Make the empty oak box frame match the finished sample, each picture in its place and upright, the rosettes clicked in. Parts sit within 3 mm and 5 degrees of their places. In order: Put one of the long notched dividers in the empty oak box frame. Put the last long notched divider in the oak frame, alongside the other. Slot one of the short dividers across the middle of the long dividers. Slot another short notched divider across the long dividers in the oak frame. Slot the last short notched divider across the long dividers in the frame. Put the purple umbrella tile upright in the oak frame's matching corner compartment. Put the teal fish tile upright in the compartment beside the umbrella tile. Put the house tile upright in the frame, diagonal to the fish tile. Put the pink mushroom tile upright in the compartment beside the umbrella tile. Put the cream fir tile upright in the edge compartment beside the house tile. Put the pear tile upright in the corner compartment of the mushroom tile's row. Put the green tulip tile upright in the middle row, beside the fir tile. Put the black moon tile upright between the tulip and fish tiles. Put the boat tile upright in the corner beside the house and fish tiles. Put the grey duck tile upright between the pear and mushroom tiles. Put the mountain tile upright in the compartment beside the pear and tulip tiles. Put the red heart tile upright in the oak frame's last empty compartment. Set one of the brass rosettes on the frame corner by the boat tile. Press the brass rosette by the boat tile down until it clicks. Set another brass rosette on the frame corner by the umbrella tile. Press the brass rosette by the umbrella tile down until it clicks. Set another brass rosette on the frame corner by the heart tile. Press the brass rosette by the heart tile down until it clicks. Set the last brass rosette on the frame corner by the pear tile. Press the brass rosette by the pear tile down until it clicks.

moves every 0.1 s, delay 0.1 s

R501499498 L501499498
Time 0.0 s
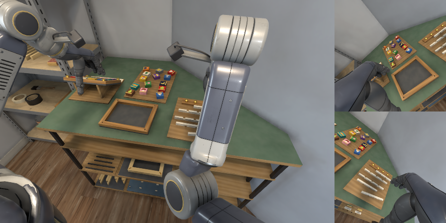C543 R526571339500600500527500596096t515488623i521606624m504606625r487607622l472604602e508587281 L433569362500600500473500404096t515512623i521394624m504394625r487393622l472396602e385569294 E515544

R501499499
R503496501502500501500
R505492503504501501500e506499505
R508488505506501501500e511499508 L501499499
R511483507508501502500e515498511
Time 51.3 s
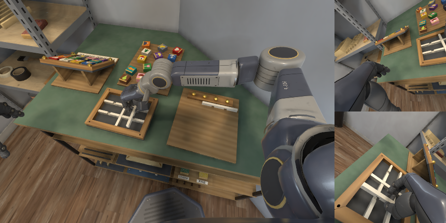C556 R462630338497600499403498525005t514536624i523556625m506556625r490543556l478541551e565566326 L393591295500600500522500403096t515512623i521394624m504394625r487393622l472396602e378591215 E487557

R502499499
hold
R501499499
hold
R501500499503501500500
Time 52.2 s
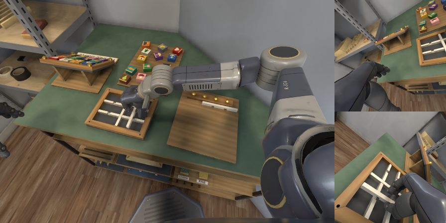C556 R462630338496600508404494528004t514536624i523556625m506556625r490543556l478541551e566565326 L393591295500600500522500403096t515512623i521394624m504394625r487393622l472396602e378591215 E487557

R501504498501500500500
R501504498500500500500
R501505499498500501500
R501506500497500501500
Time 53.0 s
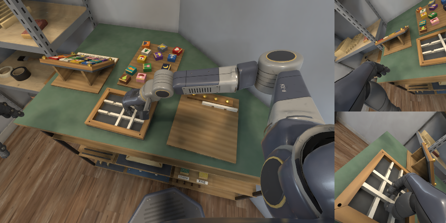C556 R462636338495600504404494528004t514536624i523556625m506556625r490543556l478541551e566568325 L393591295500600500522500403096t515512623i521394624m504394625r487393622l472396602e378591215 E487557

hold
R501502499
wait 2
R501500499t502510497i499494498m500495498
R501499499t500499500i500499500m500499500
Rt500498500i500501500m500501500
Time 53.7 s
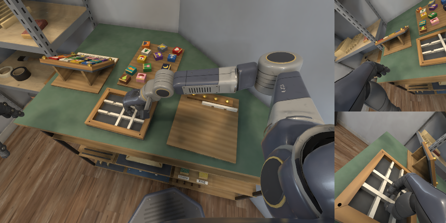C556 R462636339494600502404493528005t514536624i523556626m506556625r490543556l478541551e566569325 L393591295500600500522500403096t515512623i521394624m504394625r487393622l472396602e378591215 E487557

Rt500498500i500503500m500503500
Rt500497500i500504500m500504500
R501498499t500492500i500509500m500509500r500499502l500499502
R501490499t501482500i500516500m500516500r500497503l500499504
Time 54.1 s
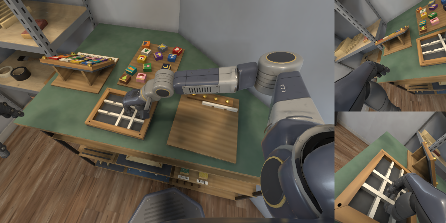C556 R462636338494600502404493528010t514534624i523559626m506559626r490543556l478541551e566569325 L393591295500600500522500403096t515512623i521394624m504394625r487393622l472396602e378591215 E487557

R503479500t501477500i500521500m500522500r500498506l500499503e503484502
R512467500t501477500i500523500m500522500r500499504l501499505
R524462501500500501500t500486500
R543474502501500502500r500500502l501499504
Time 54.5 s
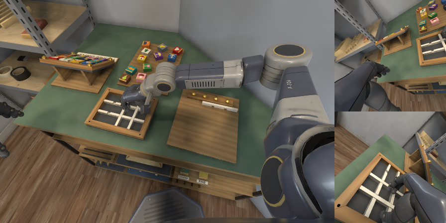C556 R464627339494600502404493529056t515511624i524581626m506582626r490540561l478540555e569563325 L393591295500600500522500403096t515512623i521394624m504394625r487393622l472396602e378591215 E487557

R558489502501500503500r500500502l500500502e556496470
R564497502500500503500r500500502e556501462
R565500503500500502500m500501500r500500502l500500501e552506456
R564501503500500502500r500500502e547514450
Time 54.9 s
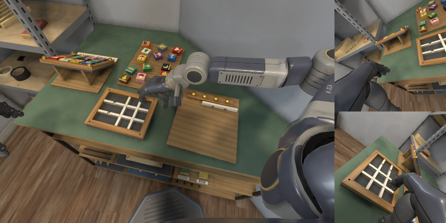C556 R486620340490599504405489529070t515504624i524589626m506589626r490540564l478539559e591560313 L393591295500600500522500403096t515512623i521394624m504394625r487393622l472396602e378591215 E487557

R564501503500500503500r500500502e540518446
R564501503500499503500e533517445
R564501504501499502500
R564501504501500502500
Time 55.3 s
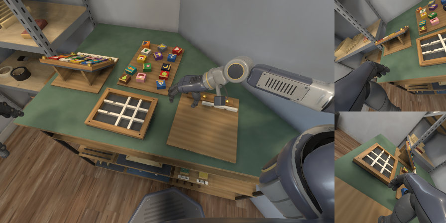C556 R514620341485599505405485528070t515504624i524589626m506589626r490540566l478539560e609566289 L393591295500600500522500403096t515512623i521394624m504394625r487393622l472396602e377591215 E487557

R564500503500500503500e511514457
R564500503e507509465
R563501504500500502500e504508472
R559504503500500503500e501508480
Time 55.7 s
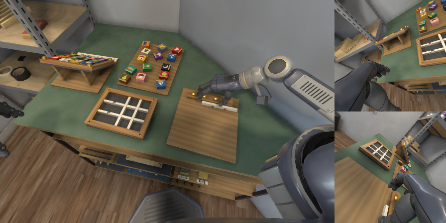C556 R542620343482598506406481528070t515504624i524589626m506589626r490540566l478539560e614573269 L393591295500600500522500403096t515512623i521394624m504394625r487393622l472396602e377591215 E487557

R552507502500499502500e500506487
R533512502e499506495
R513516501500500500500e498507499
R503512500
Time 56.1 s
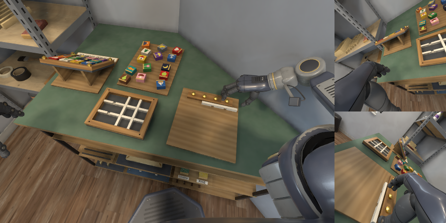C556 R563623344478597506407477527070t515504624i524589626m506589626r490540566l478539560e614576262 L392591296500600500522500403096t515512623i521394624m504394625r487393622l472396602e377591215 E487557

hold
hold
hold
hold
hold
